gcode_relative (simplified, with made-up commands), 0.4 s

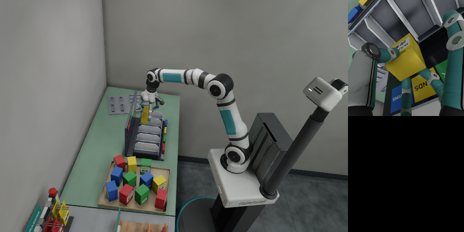R 497 -421 222, 11 -1 -99, 97 -23 11, 47, tips 0 -31 147, 89 -29 145, 18 26 146, -18 26 146, -90 -29 145. Base. Camera 654 774 1228, -21 -73 -65, -98 16 13

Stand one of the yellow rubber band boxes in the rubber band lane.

G91 G1 X1.0 Y-4.6 Z-2.3 A0.0 B-0.1 C0.9 S31.9
